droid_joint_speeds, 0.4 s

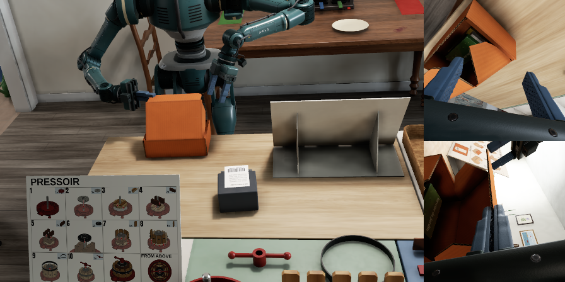R joints 5 42 -28 107 133 -39 -9, 422 -87 180, 34 94 4, -11 0 99, 2. L joints 85 56 -93 115 82 -60 3, 462 158 194, 26 -35 -90, 83 56 2, 78. Torso joints 429. Base. Camera 2100 371 1021, -84 -13 -52, -9 99 -9

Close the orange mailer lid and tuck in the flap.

[-0.04, -0.60, 0.37, -0.61, -0.01, -0.81, -1.53, 1.00, 0.16, -0.57, 0.06, -0.85, 0.81, -0.80, -1.61, 0.29, 0.000, 0.000, 0.000, 0.000]
